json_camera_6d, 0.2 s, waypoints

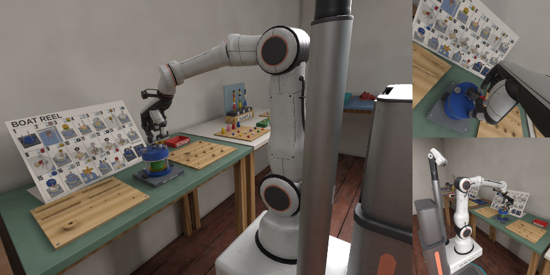R -216 6 949, 8 95 30, -73 -15 67, 17, tips 23 37 156, 25 90 157, 9 62 105, -14 57 94, -31 56 85. Base. Camera 426, -8 -95 -30
{"arm": {"position": [-0.216, 0.006, 0.949], "rotation": [-0.684, 0.269, -0.678, -0.726, -0.154, 0.670], "gripper": 0.017, "thumb": [0.023, 0.037, 0.156], "index": [0.025, 0.090, 0.157], "middle": [0.009, 0.062, 0.105], "ring": [-0.014, 0.057, 0.094], "little": [-0.031, 0.056, 0.085]}, "base": [0.000, 0.000, 0.000]}

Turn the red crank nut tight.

{"arm": {"position": [-0.207, 0.012, 0.934], "rotation": [-0.685, 0.270, -0.677, -0.725, -0.156, 0.671], "gripper": 0.009, "thumb": [0.027, 0.045, 0.154], "index": [0.024, 0.090, 0.156], "middle": [0.009, 0.062, 0.105], "ring": [-0.014, 0.057, 0.093], "little": [-0.030, 0.056, 0.084]}, "base": [0.000, 0.000, 0.000]}
